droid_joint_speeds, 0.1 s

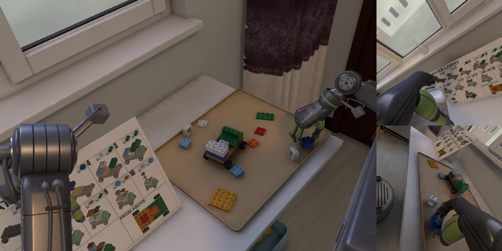R joints -34 40 44 117 82 -81 -50, 268 -422 36, 0 1 -100, 75 66 0, 25, tips 15 25 124, 24 65 126, 6 66 125, -10 40 59, -21 40 54. L joints 95 48 -59 97 70 -98 42, 532 248 366, 0 0 -100, -100 0 0, 96, tips 15 12 123, 21 -106 124, 4 -106 125, -13 -107 122, -28 -104 102. Torso joints 372. Base. Camera 116 385 835, 45 -59 -67, -84 -53 -9

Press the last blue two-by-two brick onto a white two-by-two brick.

[0.31, 0.20, -0.25, 0.30, -0.26, 0.09, 0.91, 0.89, 0.000, 0.000, 0.000, 0.000, 0.000, 0.000, 0.000, 0.000, 0.000, 0.000, 0.000, 0.000, 0.000, 0.000, 0.000, 0.00, 0.00, 0.00, 0.00, 0.00, 0.00, 0.00, 0.00, 0.000, 0.000, 0.000, 0.000, 0.000, 0.000, 0.000, 0.000, 0.000, 0.000, 0.000, 0.000, 0.000, 0.000, 0.000, 0.000, 0.000, 0.000, 0.00]
